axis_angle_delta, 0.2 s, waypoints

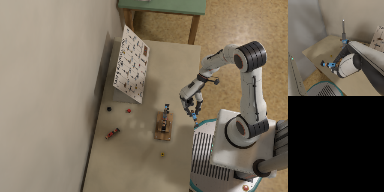R 316 -71 224, -31 59 -74, 88 47 0, 4, tips 21 47 176, 23 81 178, 9 64 90, -14 60 80, -31 59 72. Base. Camera 404 454 1759, 12 -34 -93, -97 -25 -4

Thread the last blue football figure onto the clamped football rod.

position: -1.5 2.6 2.1; rotation: 0.05 0.02 1.00 14.0; gripper: 0.1; thumb: 0.2 1.7 -0.5; index: 0.3 -1.6 -0.6; middle: 0.0 0.0 0.0; ring: 0.0 0.0 0.0; little: 0.1 0.0 0.0
base: 0.0 0.0 0.0
